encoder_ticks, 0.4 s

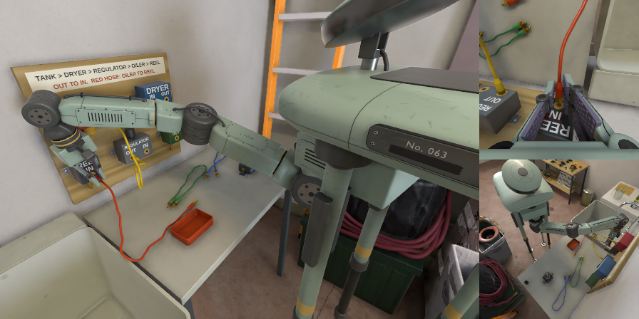R joints -28 113 -98 45 97 -109 52, 676 467 184, 19 -21 -96, -30 92 -26, 14. Torso joints 609. Base. Camera -76 476 577, 70 -52 -49, -60 -80 -1
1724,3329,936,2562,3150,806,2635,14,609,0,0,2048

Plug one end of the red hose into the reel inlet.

1699,3318,924,2501,3120,823,2588,0,609,0,0,2048
